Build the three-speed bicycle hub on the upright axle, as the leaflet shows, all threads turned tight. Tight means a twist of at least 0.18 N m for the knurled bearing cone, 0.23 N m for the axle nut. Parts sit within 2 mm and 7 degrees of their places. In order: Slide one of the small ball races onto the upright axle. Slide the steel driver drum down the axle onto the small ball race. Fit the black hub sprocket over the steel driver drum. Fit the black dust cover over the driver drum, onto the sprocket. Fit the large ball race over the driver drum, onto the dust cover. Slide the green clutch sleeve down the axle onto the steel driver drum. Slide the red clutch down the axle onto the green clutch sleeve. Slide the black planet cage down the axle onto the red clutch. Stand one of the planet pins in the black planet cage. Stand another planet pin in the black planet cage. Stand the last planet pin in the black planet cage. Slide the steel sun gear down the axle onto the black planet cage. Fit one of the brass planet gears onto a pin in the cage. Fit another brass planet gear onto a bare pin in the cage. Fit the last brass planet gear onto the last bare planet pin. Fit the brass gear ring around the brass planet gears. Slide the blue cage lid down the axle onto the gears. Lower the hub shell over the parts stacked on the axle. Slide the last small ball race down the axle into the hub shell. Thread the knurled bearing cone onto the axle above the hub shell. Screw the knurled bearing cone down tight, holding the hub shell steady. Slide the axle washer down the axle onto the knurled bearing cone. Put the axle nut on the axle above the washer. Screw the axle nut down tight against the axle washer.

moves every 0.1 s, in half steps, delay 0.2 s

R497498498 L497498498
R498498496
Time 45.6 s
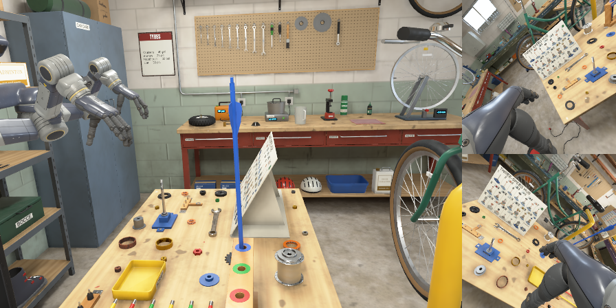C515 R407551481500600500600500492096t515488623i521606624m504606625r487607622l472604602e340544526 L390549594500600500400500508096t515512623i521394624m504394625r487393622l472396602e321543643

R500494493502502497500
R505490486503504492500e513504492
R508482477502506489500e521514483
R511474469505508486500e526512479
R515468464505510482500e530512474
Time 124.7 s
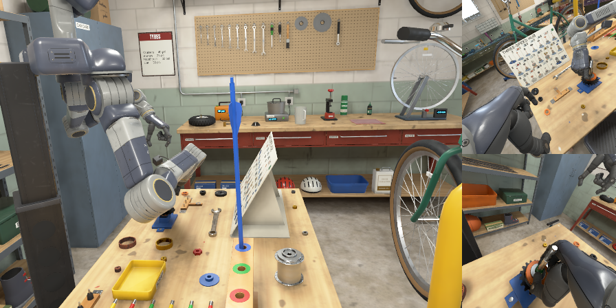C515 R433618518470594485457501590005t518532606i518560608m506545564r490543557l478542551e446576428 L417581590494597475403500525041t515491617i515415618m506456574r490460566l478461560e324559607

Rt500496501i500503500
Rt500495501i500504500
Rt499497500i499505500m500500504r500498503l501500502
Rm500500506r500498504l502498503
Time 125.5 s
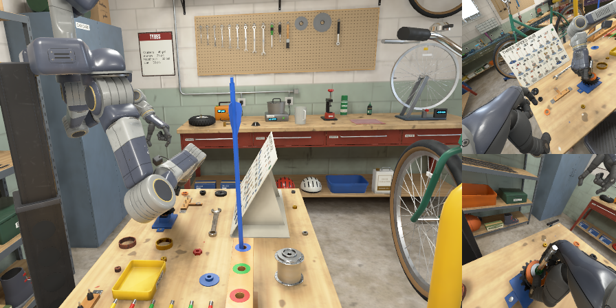C515 R433618518470594485457501590013t517527606i517567608m506543571r490541561l479539556e446576428 L417581590494597475403500525041t515491617i515415618m506456574r490460566l478461560e324559607

Rr500500502l500500502
Rr500500502
Rr500500502
R498498499r500500502
R502488501
R508478503r500499501
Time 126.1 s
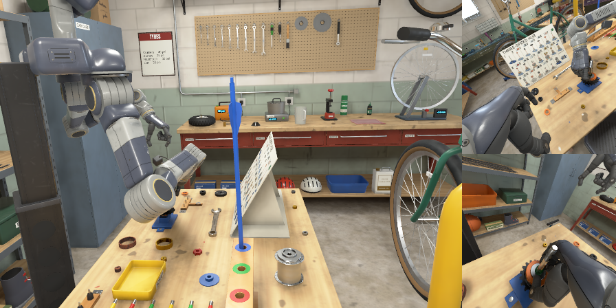C515 R433618518470594485457501590014t517526606i517568607m506544574r490541565l478539559e446576428 L417581590494597475403500525041t515491617i515415618m506456574r490460566l478461560e324559607

R518472505
R527470506
R528480495500498500500
R526494479t499495500i499504500
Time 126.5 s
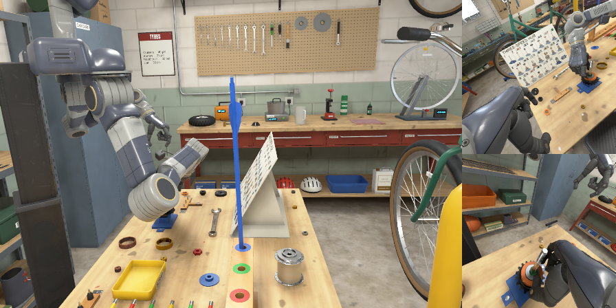C515 R436613519470594485457501590014t517526606i517568607m506544574r490540566l478539559e448575430 L417581590494597475403500525041t515491617i515415618m506456574r490460566l478461560e324559607

R530506460500496500500
R534516439501492498500
R539522425501488498500t500499500
R542526417500484500500
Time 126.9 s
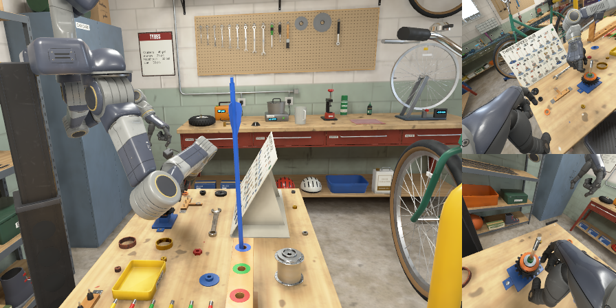C515 R443613513471594484454501589020t516522606i517571607m506544574r490540566l478539559e450573428 L417581590494597475403500525041t515491617i515415618m506456574r490460566l478461560e324559607

R537528414500480500500
R532530413500474500500
R534530414500470500500
R537530416501470498500
